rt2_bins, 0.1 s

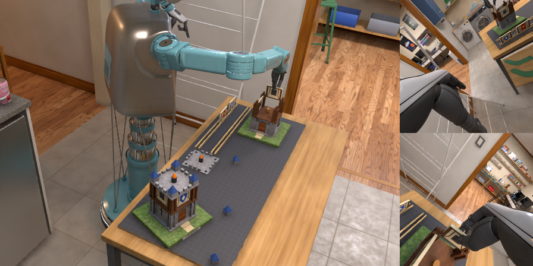R 550 -249 224, -1 3 -100, 76 65 1, 3, tips 15 37 124, 24 55 126, 6 56 125. L 288 392 234, 0 0 -100, -92 39 0, 64, tips 15 8 124, 15 -100 126, 6 -43 74. Base. Camera -339 -1626 1059, 30 76 -57, 94 -32 7

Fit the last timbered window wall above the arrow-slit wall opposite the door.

0 129 128 125 130 128 130 255 128 128 128 128 128 128 128 128 128 128 128 128 128 128 128 85 128 128 128 128 128 128 128 128 128 128 128 128
